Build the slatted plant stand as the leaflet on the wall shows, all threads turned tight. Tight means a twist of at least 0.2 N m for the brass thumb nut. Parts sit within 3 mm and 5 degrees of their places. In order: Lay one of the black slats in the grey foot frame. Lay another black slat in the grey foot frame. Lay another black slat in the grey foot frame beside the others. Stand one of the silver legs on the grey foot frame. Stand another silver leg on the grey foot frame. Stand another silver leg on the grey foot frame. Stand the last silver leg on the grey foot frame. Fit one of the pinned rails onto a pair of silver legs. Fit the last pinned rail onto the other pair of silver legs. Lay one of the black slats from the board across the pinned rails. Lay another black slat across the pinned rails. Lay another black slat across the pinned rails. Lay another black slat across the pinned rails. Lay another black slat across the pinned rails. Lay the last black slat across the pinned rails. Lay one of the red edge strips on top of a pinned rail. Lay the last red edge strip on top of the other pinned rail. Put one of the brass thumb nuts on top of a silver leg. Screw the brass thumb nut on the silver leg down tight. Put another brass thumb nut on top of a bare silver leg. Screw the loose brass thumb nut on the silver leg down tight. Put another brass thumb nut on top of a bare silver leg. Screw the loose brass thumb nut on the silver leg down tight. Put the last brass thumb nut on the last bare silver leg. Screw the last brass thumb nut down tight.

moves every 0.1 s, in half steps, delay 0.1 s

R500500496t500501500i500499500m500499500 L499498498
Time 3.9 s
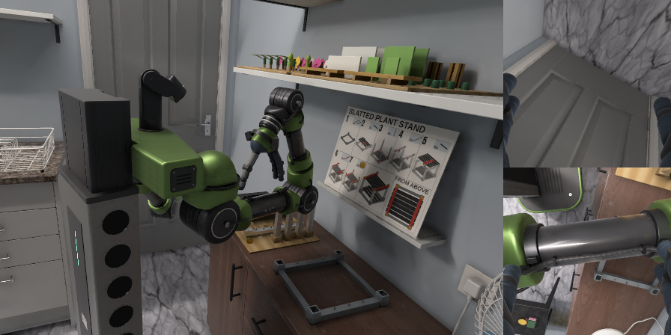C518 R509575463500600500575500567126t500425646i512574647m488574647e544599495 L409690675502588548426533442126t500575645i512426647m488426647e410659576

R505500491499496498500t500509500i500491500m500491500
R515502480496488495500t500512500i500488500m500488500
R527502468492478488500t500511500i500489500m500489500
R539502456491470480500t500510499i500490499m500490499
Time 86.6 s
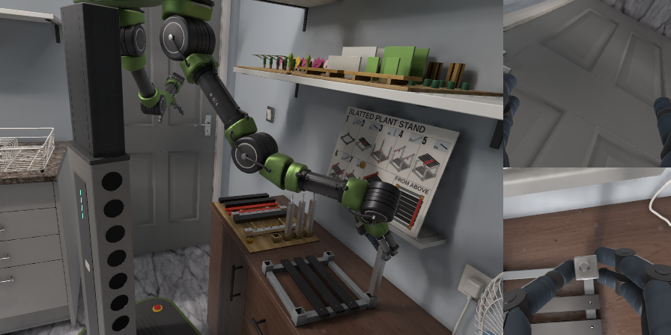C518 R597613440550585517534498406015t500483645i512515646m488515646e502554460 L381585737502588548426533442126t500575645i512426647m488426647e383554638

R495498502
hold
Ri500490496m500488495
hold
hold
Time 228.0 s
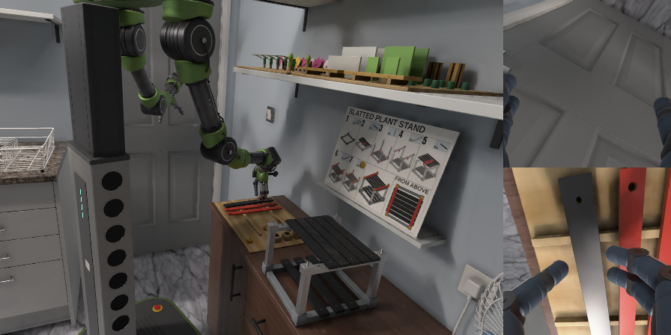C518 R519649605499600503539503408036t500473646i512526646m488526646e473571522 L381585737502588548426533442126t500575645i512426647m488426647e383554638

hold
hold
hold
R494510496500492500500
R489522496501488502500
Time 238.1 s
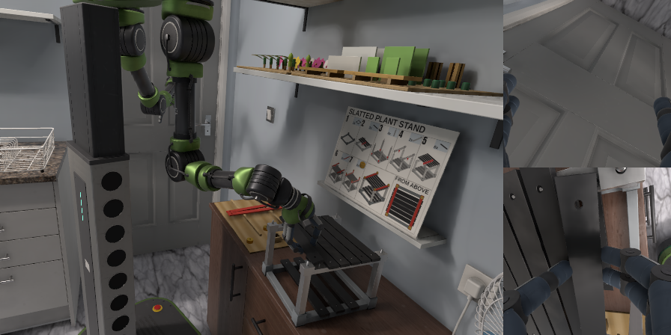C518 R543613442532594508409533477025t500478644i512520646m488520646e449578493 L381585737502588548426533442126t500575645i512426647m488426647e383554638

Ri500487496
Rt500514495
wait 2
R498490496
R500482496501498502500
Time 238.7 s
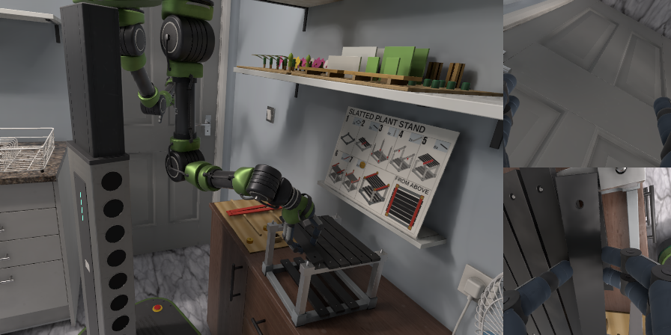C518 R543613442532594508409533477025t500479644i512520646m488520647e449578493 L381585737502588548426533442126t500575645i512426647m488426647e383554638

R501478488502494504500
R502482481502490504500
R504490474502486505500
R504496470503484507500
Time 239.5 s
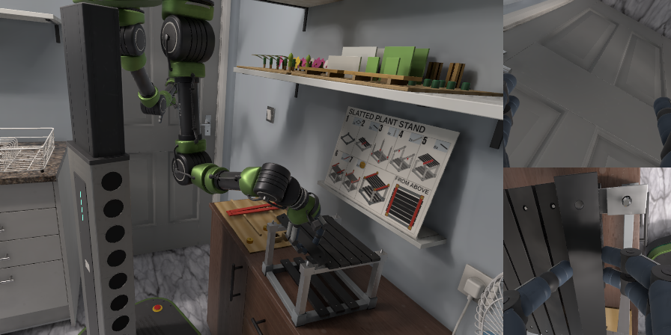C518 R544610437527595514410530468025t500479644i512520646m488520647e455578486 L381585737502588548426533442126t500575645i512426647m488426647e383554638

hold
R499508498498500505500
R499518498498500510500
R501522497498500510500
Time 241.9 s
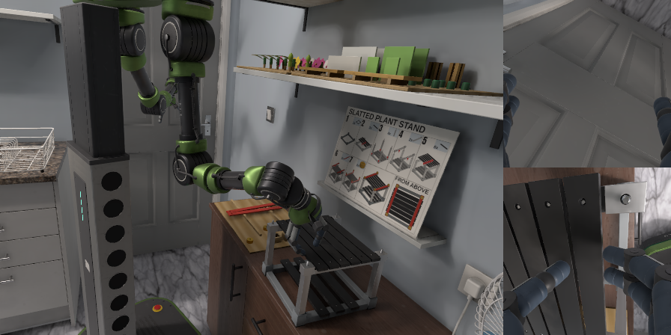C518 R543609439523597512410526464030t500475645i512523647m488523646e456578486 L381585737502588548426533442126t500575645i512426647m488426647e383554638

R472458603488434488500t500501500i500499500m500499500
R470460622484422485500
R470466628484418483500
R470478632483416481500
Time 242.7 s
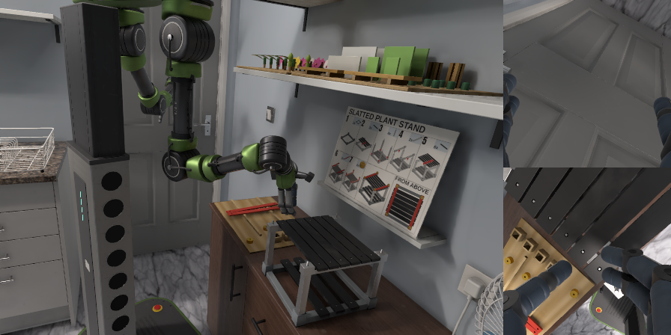C518 R535600477528595515471523407028t500477645i512522646m488521646e445578496 L381585737502588548426533442126t500575645i512426647m488426647e383554638

R474548626482416475500
R474558622481416473500
R473564615481416473500
R475566608479416474500
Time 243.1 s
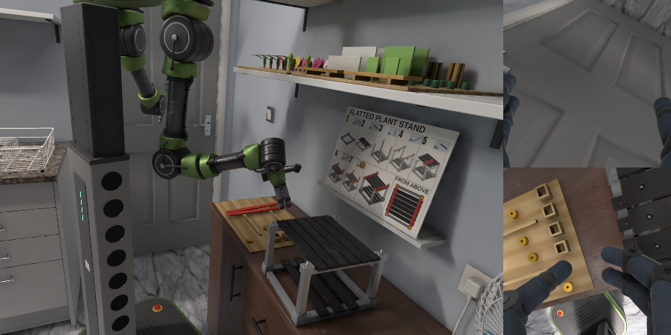C518 R531609502534592520529510405028t500477645i512522646m488521646e435577497 L381585737502588548426533442126t500575645i512426647m488426647e383554638

R474566602478416477500
R474562593476418476500
R472558588476418476500
R471552581474418477500
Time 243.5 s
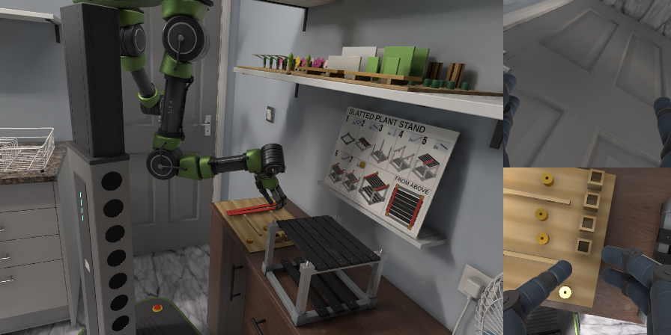C518 R527619518536590524566493426028t500477645i512522646m488521646e433577494 L381585737502588548426533442126t500575645i512426647m488426647e383554638

R471548577472418478500
R471544571470418478500
R469542567470418478500
R468538565470418478500
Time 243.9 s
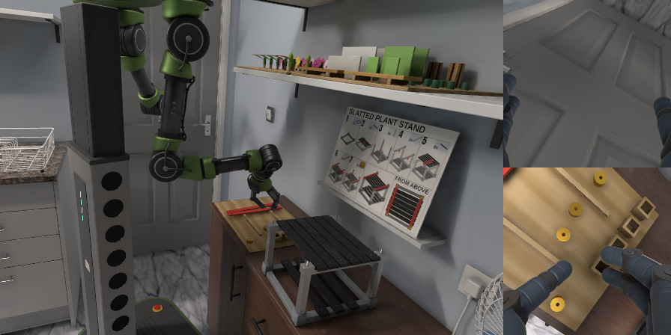C518 R522627532537589527591472468028t500477645i512522646m488521646e434577490 L381585737502588548426533442126t500575645i512426647m488426647e383554638

R467536563470418478500
R468534561470418478500
R467532559471418480500
R468530556471418480500
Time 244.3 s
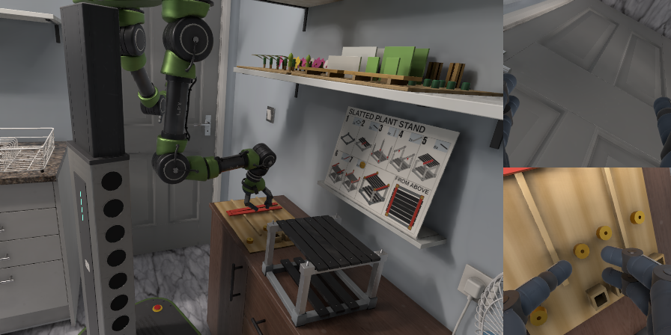C518 R516635545535590528587458526028t500477645i512522646m488521646e440578487 L381585737502588548426533442126t500575645i512426647m488426647e383554638

R468528554472418482500
R469526554470418483500
R469524552471418485500
R468524550471416489500
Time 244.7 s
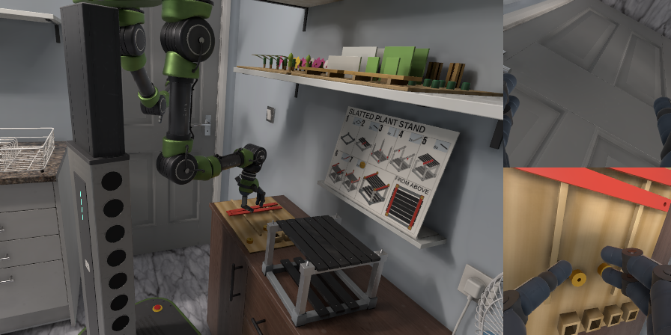C518 R511640555531591528558459570028t500477645i512522646m488521646e445578489 L381585737502588548426533442126t500575645i512426647m488426647e383554638

R468522550469416494500
R470522549466416498500
R471520548466418502500
R472518546464420508500
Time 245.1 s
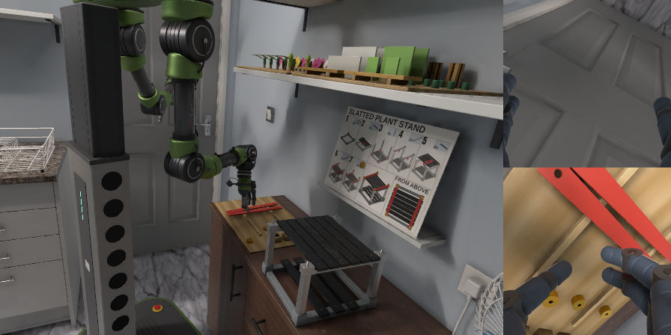C518 R505644564521595523514474595028t500477645i512522646m488521646e450578496 L381585737502588548426533442126t500575645i512426647m488426647e383554638

R473516543463424515500
R475512538464432518500
R481512531467444519500
R487512519478464514500
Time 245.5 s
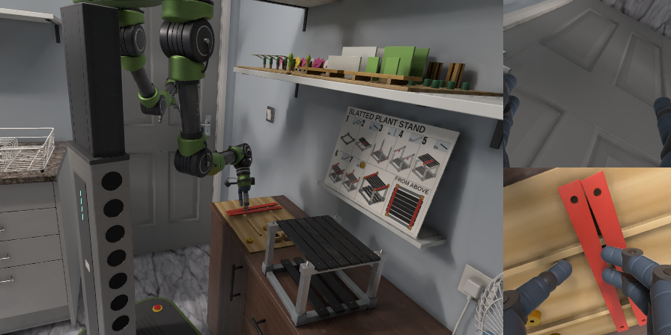C518 R501647570508599510477492597028t500477645i512522646m488521646e454577505 L381585737502588548426533442126t500575645i512426647m488426647e383554638

R493514508486480508500
hold
hold
hold
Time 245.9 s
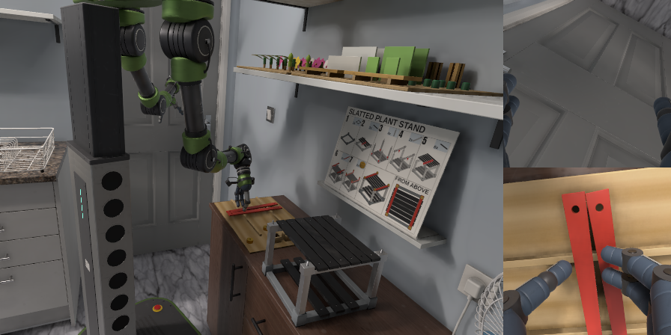C518 R499649573500600500461500592028t500477645i512522647m488521646e457576512 L381585737502588548426533442126t500575645i512426647m488426647e383554638

R501500497
hold
hold
hold
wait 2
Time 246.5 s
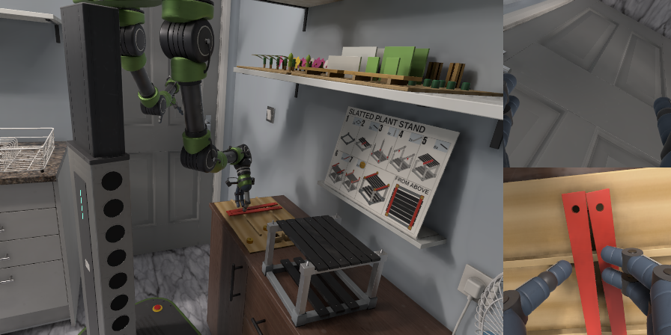C518 R499649573500600500461500592028t500477645i512522647m488521646e457576512 L381585737502588548426533442126t500575645i512426647m488426647e383554638

hold
R520498504497500499500
R542498514492500497500
R561498523489498494500
R566500525486498493500
R569500526486498493500
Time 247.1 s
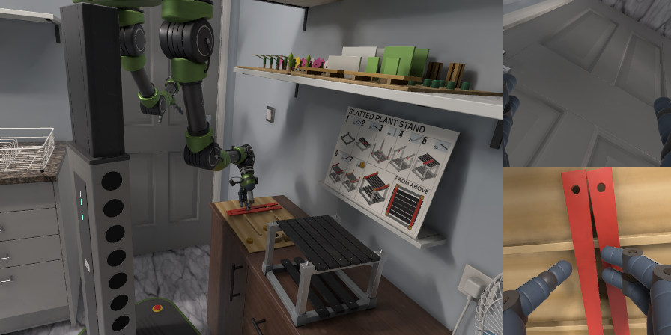C518 R505649575501600496461504592028t500477645i512522646m488521646e460575517 L381585737502588548426533442126t500575645i512426647m488426647e383554638

R569498526486498493500
R569498526486496493500
R565498523486496493500
R552502518490498493500
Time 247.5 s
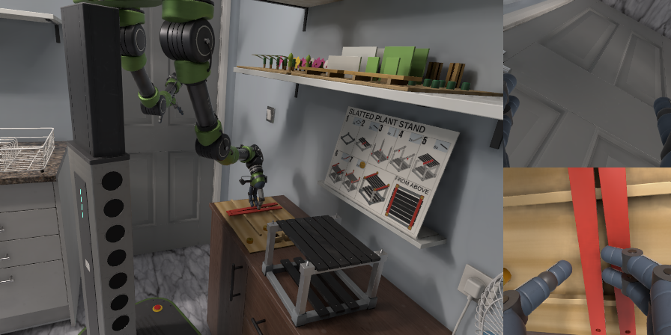C518 R517650579505599487460514590028t500477645i512522647m488521646e468569530 L381585737502588548426533442126t500575645i512426647m488426647e383554638

R536506512494498496500
R520512504497500497500
R509514500
R501512497
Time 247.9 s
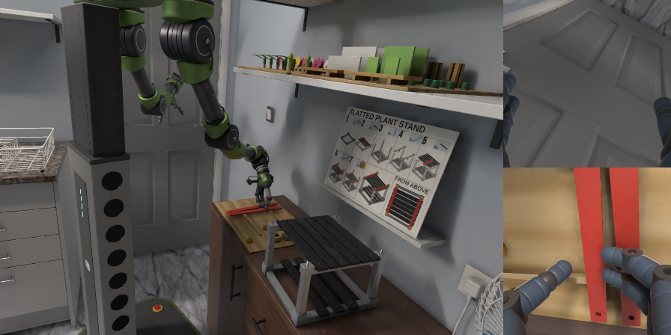C518 R524651582508598482459520589028t500477645i512522647m488521646e475562540 L381585737502588548426533442126t500575645i512426647m488426647e383554638

R498506496
R501502493
R503502488
R504504485
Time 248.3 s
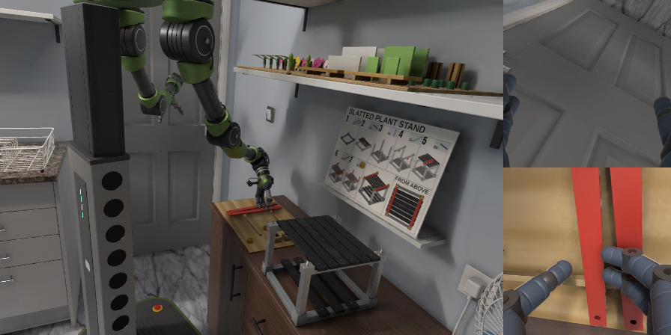C518 R525653582508598482459520589028t500477645i512522646m488521646e475561540 L381585737502588548426533442126t500575645i512426647m488426647e383554638

R504504485
hold
R501498493
R497486497
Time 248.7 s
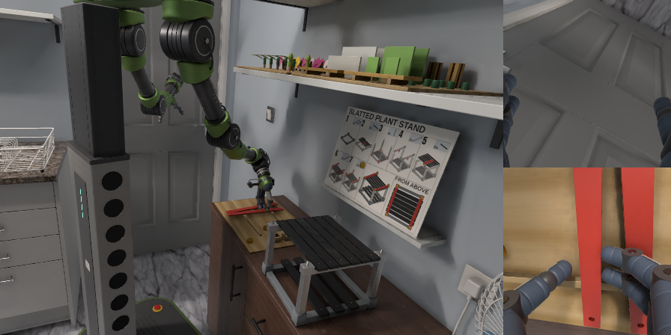C518 R525653580508598482459520589028t500477645i512522646m488521646e475562539 L381585737502588548426533442126t500575645i512426647m488426647e383554638

R490478498503500501500
R475478489505500502500
R460486479509500505500
R449492470511500506500
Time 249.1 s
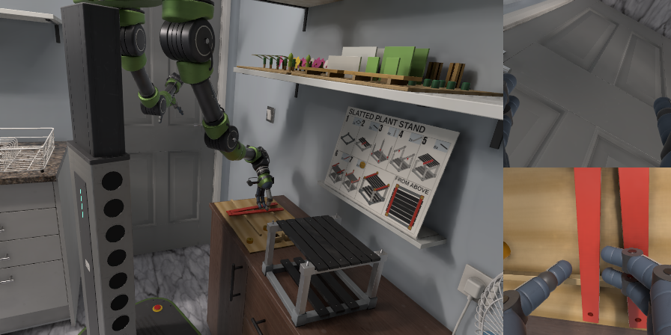C518 R524651580508598483459519589028t500477645i512522647m488521646e473565536 L381585737502588548426533442126t500575645i512426647m488426647e383554638

R445494470511500506500
R445496470513500505500
R445498470511500506500
R445498470512500508500
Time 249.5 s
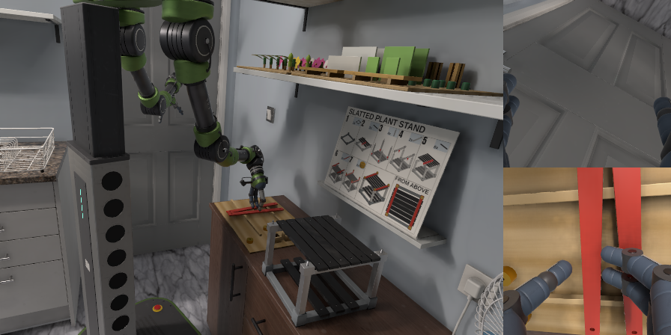C518 R514650575505599491459510590028t500477645i512522647m488521646e464573521 L381585737502588548426533442126t500575645i512426647m488426647e383554638

R445498470512500508500
R447498471511500506500
R453498473511500504500
R467498480508500503500
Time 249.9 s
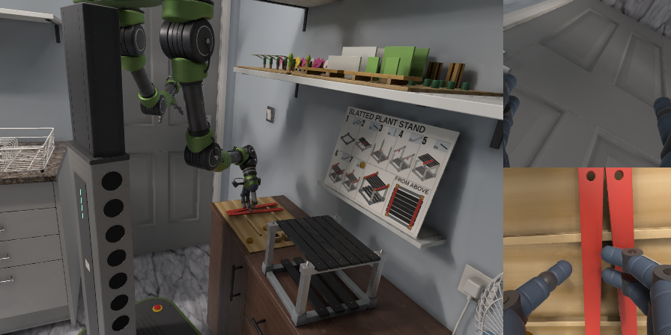C518 R505650571501600497458503591028t500477645i512522647m488521646e459576513 L381585737502588548426533442126t500575645i512426647m488426647e383554638

hold
hold
hold
hold
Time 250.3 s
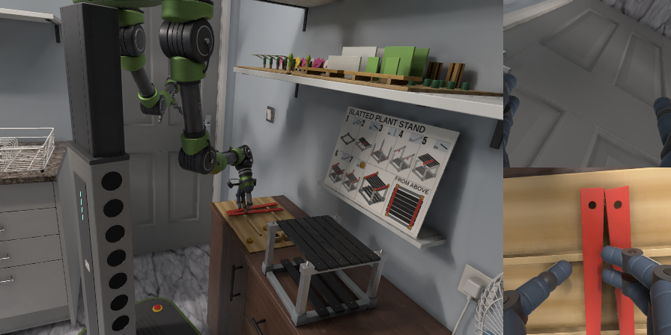C518 R501649569500600500458500591028t500477645i512522647m488521646e456577509 L381585737502588548426533442126t500575645i512426647m488426647e383554638

R521500508500502500500t500501500i500499500m500499500
R542500516500504500500t500505499i500496499m500496499
R563500526500506500500t500502500i500499500m500499500
R573502530500506500500t500505498i500496499m500496499
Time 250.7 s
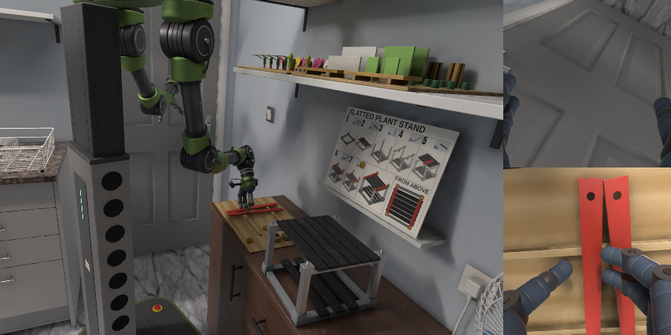C518 R504650571500600500459500591026t500478645i512521646m488520646e458576511 L381585737502588548426533442126t500575645i512426647m488426647e383554638

R578502532500506500500t500499501i500501501m500501501
R576502531500506500500
R562506525500506500500m500502501
R544514515i500501500
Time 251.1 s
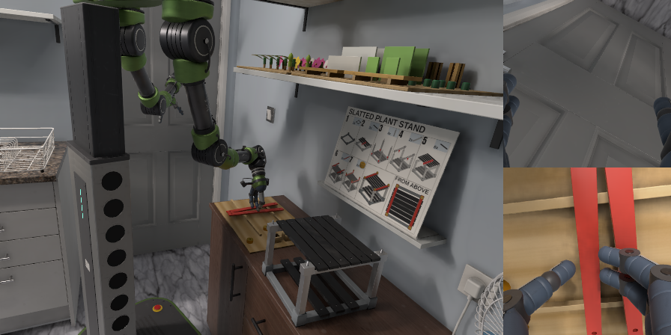C518 R518650577499600500463500593024t500479645i512520647m488520647e468571524 L381585737502588548426533442126t500575645i512426647m488426647e383554638

R523524507
R510528502
R502520499
hold
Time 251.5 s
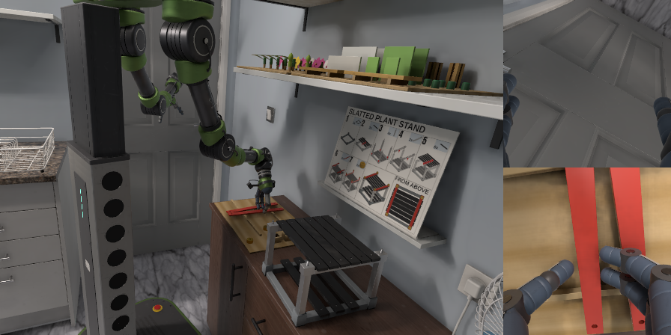C518 R523654579499600500464500593025t500478646i512520647m488520647e472569528 L381585737502588548426533442126t500575645i512426647m488426647e383554638

hold
hold
Rt500506500i500495500m500495500
hold
Rt500506500i500495500m500495500
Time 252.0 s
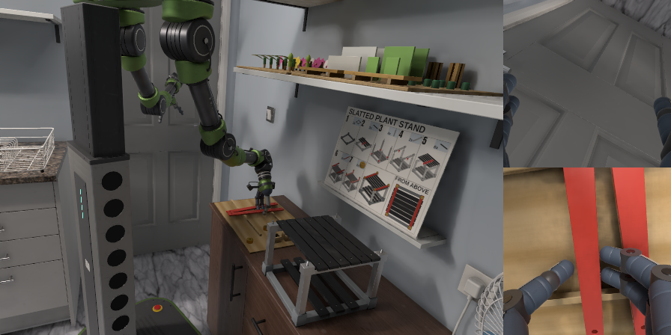C518 R523655579500600500464500593023t500479646i512520647m488520647e472569528 L381585737502588548426533442126t500575645i512426647m488426647e383554638

Rt500503499i500498499m500498499
Rt500507497i500495498m500495498
Rt500511495i500492497m500492497
R501500497t500513495i500490497m500490497
Rm500489496
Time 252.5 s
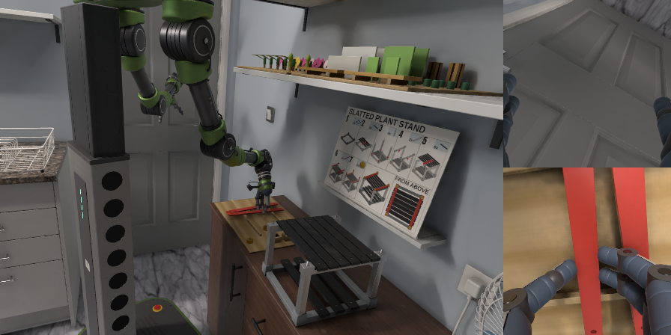C518 R523655579500600500464500593017t500483645i512518647m488518647e472569528 L381585737502588548426533442126t500575645i512426647m488426647e383554638

Ri500489496
hold
hold
R499484498
R499470494
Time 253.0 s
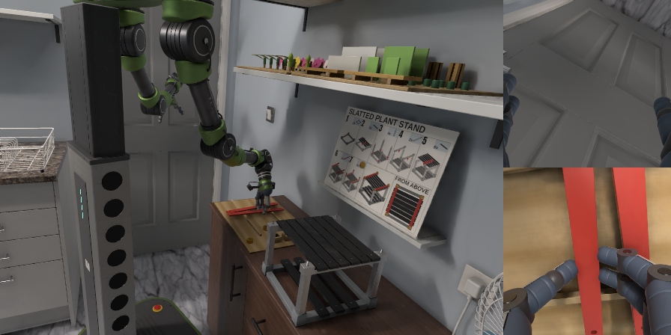C518 R523655579500600500464500593017t500483645i512517647m488517647e472569528 L381585737502588548426533442126t500575645i512426647m488426647e383554638

R505460478
R513460457
R522456428
R530452403500502500500
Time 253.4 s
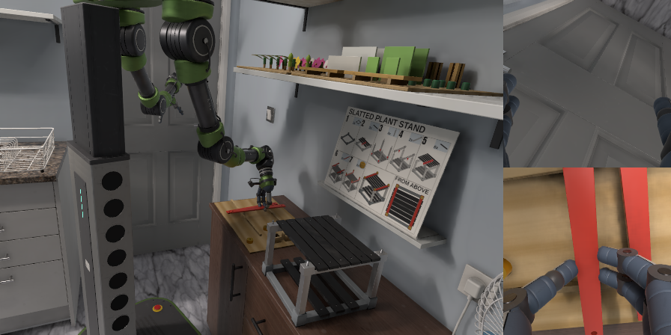C518 R525648573500600500464500593017t500483645i512517647m488517647e469572521 L381585737502588548426533442126t500575645i512426647m488426647e383554638

R534446386
R534444381
R531442380
R527440382
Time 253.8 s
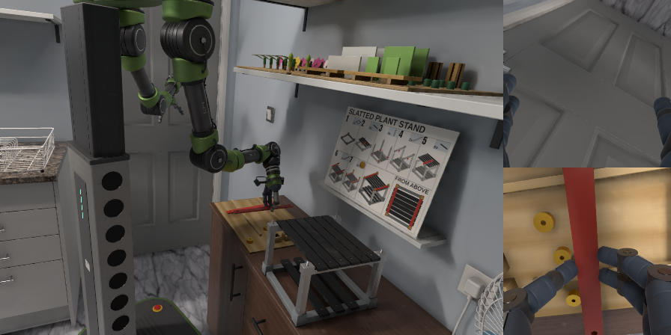C518 R530640556500600501465499594017t500483645i512517647m488517647e465575511 L381585737502588548426533442126t500575645i512426647m488426647e383554638

R525438381
R523438382
R520438381
R518438380
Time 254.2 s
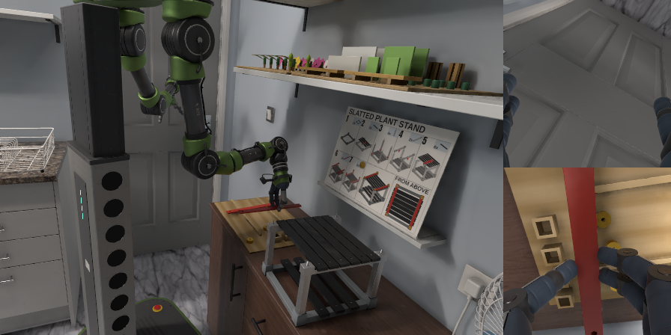C518 R534629536500600501465499594017t500483645i512517647m488517647e459577502 L381585737502588548426533442126t500575645i512426647m488426647e383554638

R513436380
R513436380
R511438380
R511442379
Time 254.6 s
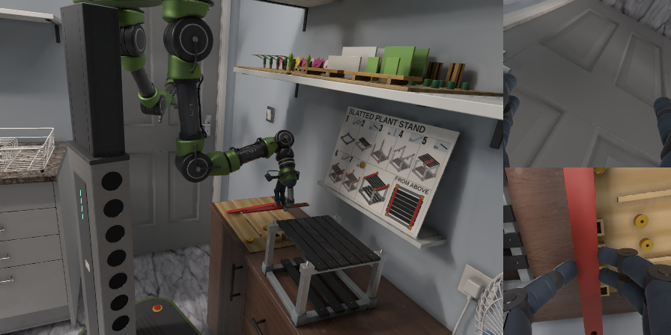C518 R537618516500600501465499594017t500483645i512517647m488517647e454578496 L381585737502588548426533442126t500575645i512426647m488426647e383554638

R512444378
R513450375
R514458373
R515466370
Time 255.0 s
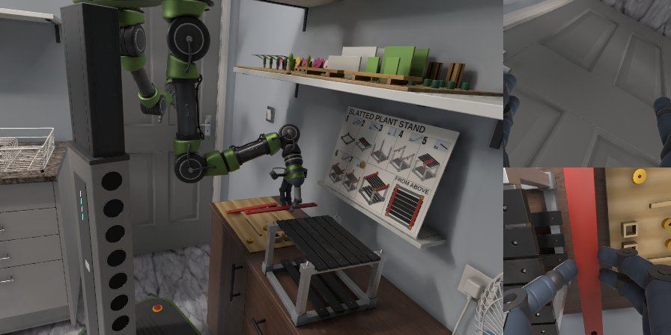C518 R539609495500600501465499594017t500483645i512517647m488517647e452578494 L381585737502588548426533442126t500575645i512426647m488426647e383554638

R519474368
R521482367498502501500
R524490366
R524496366
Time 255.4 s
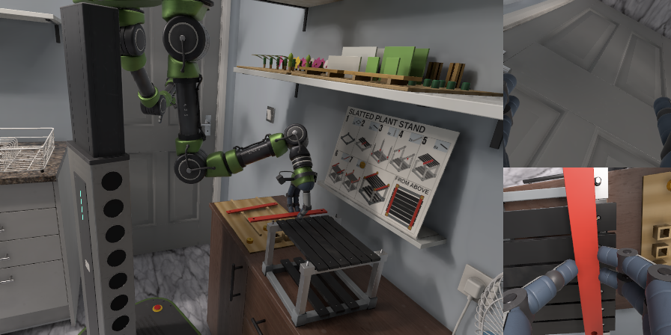C518 R542605470499600501465499594017t500483645i512517647m488517647e456578493 L381585737502588548426533442126t500575645i512426647m488426647e383554638

R524504366
R525506368
R525508368
R525510372
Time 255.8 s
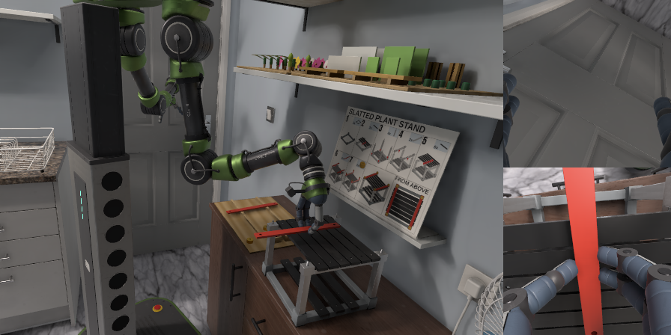C518 R546605450499600501466499594017t500483645i512517647m488517647e461577490 L381585737502588548426533442126t500575645i512426647m488426647e383554638

R524510388
R520508409
R518504443
R515502471
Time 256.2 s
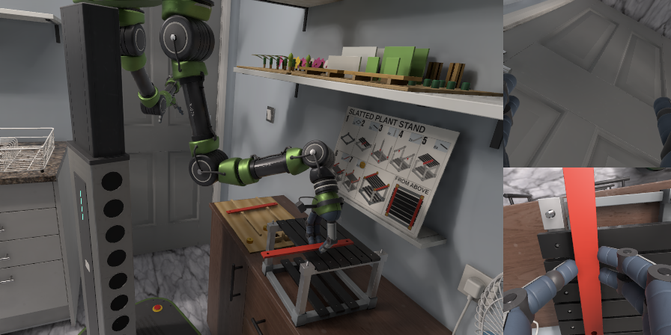C518 R551607431499600500466499594017t500483645i512517647m488517647e470575483 L381585737502588548426533442126t500575645i512426647m488426647e383554638

R509500491
hold
R500498500499500498500
hold
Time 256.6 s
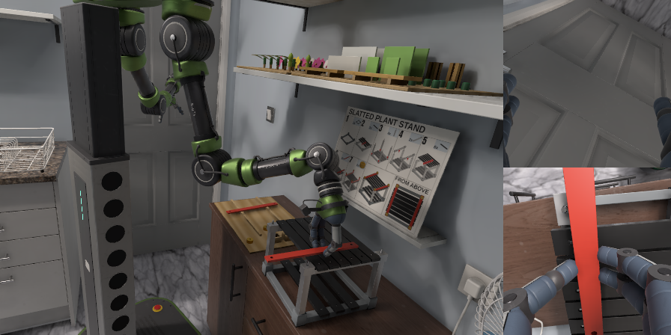C518 R552607430499600500466500594017t500483645i512517647m488517647e472575482 L381585737502588548426533442126t500575645i512426647m488426647e383554638

hold
hold
hold
R497500499
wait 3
R517500503501500502500
